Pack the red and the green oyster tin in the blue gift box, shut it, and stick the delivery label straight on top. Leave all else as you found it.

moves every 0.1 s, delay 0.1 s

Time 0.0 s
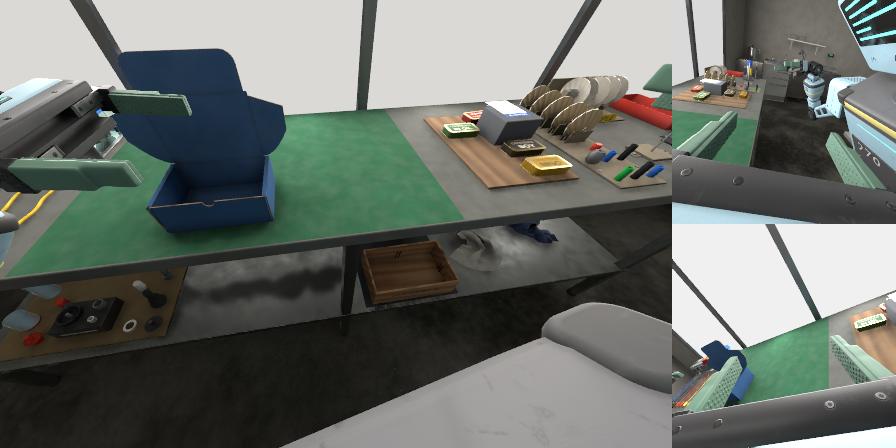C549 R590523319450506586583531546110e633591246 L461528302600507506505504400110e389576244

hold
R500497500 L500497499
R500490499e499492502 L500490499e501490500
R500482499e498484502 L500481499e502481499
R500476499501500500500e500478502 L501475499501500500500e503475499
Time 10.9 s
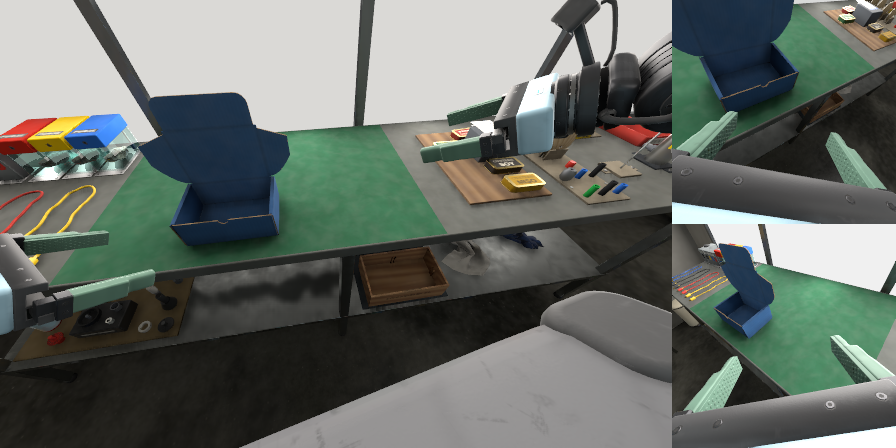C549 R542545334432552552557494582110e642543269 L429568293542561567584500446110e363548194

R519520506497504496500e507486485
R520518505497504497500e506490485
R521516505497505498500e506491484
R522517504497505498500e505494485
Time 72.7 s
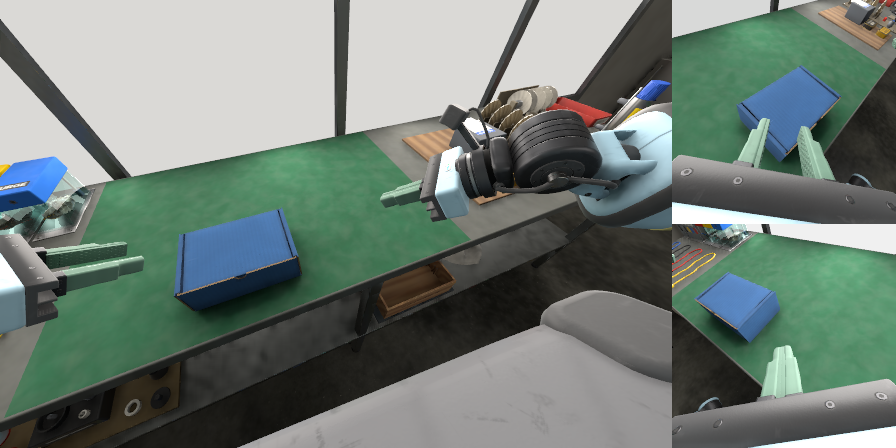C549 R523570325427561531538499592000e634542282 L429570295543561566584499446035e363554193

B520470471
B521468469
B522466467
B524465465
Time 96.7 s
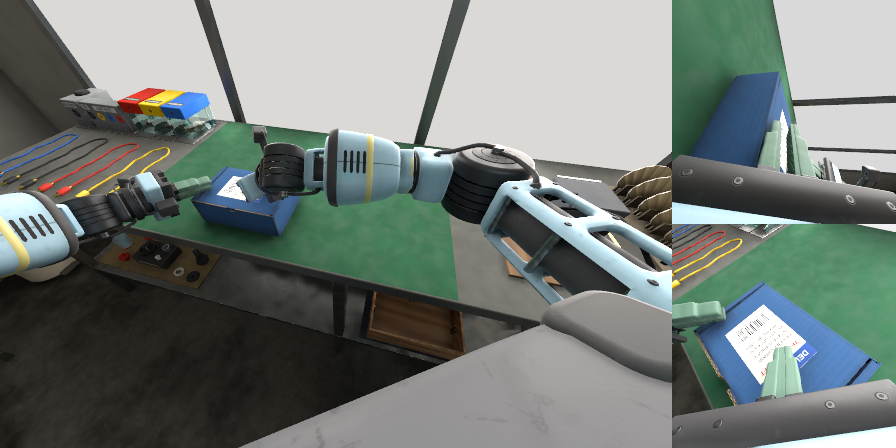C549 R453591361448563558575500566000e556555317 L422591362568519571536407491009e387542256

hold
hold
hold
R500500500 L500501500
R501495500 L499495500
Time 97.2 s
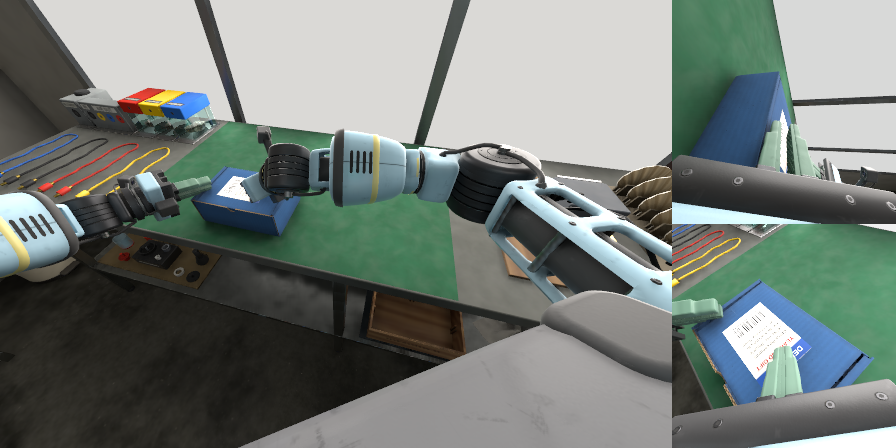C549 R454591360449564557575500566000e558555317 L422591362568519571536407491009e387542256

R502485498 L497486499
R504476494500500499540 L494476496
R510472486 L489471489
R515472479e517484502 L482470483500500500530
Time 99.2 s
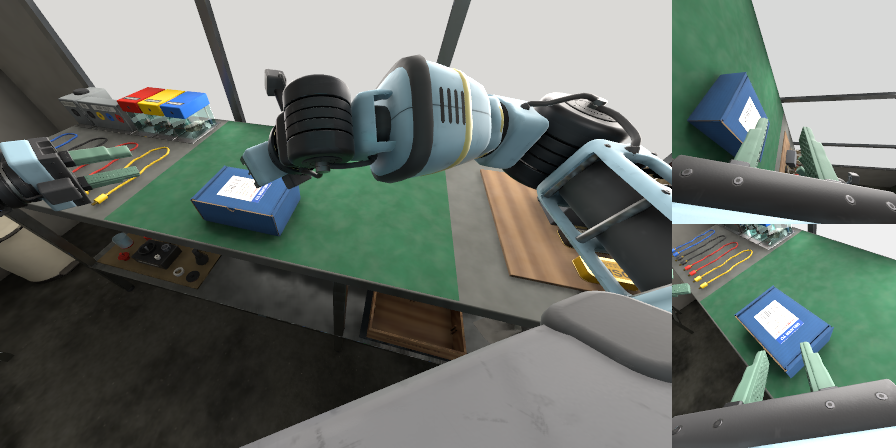C549 R470564338449565557575500566040e573539318 L405563343568520571536407491040e374522233

hold
hold
hold
hold
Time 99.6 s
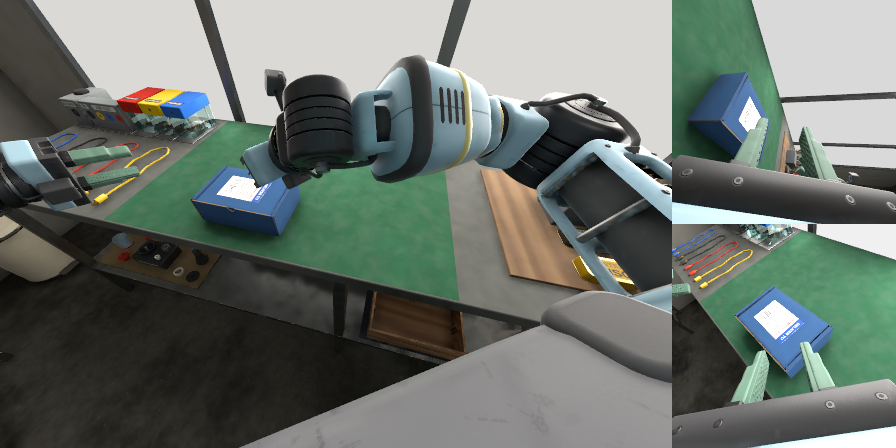C549 R470564338449565557575500566040e573539318 L405563343568520571536407491040e374522233

done
